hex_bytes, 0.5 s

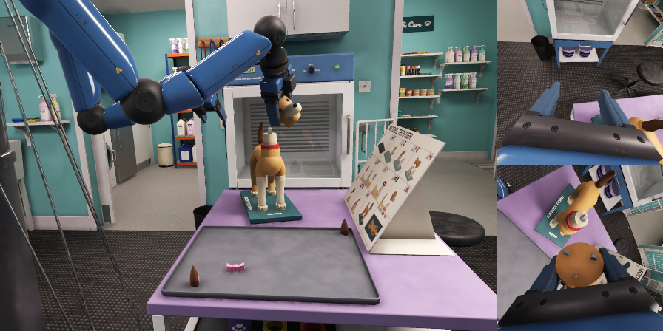R 87 63 938, 15 84 52, 49 -52 70, 71. L -134 98 1294, 29 64 71, 93 0 -37, 73. Base. Camera 393, -1 22 98, 100 4 0

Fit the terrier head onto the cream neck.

9AC98687F83FA85BD1571800800800800800800392800800800
